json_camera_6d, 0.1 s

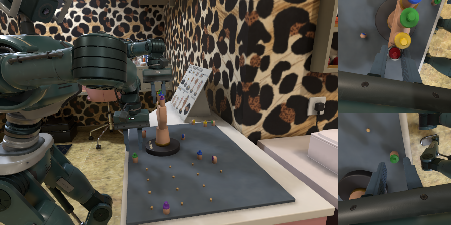R -117 114 742, 3 96 29, -99 7 -15, 30. L -40 -47 868, 7 100 3, -99 7 -15, 25. Base. Camera 386, -3 -96 -29
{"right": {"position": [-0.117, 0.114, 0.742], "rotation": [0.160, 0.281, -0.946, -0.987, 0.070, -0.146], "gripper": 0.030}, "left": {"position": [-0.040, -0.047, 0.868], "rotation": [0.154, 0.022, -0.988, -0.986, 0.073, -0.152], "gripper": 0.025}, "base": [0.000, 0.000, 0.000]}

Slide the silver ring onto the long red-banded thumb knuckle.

{"right": {"position": [-0.117, 0.115, 0.743], "rotation": [0.159, 0.280, -0.947, -0.987, 0.069, -0.146], "gripper": 0.031}, "left": {"position": [-0.039, -0.037, 0.871], "rotation": [0.154, 0.021, -0.988, -0.986, 0.073, -0.152], "gripper": 0.000}, "base": [0.000, 0.000, 0.000]}
